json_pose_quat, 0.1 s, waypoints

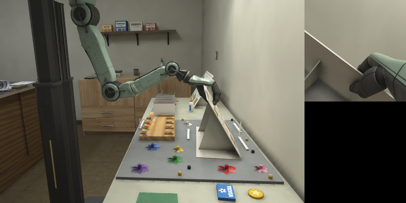R 716 -81 220, 35 -4 -94, 93 -11 35, 0, tips 20 48 149, 27 65 150, 5 66 150, -17 64 146. Base. Camera 476 -1281 498, -5 97 -22, 100 5 -2
{"arm": {"position": [0.716, -0.081, 0.220], "rotation": [0.133, 0.736, 0.653, 0.117], "gripper": 0.000, "thumb": [0.020, 0.048, 0.149], "index": [0.027, 0.065, 0.150], "middle": [0.005, 0.066, 0.150], "ring": [-0.017, 0.064, 0.146]}, "base": [0.000, 0.000, 0.000]}

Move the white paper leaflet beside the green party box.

{"arm": {"position": [0.727, -0.082, 0.225], "rotation": [0.131, 0.737, 0.653, 0.115], "thumb": [0.022, 0.069, 0.139], "index": [0.026, 0.051, 0.145], "middle": [0.005, 0.059, 0.147], "ring": [-0.016, 0.062, 0.144]}, "base": [0.000, 0.000, 0.001]}
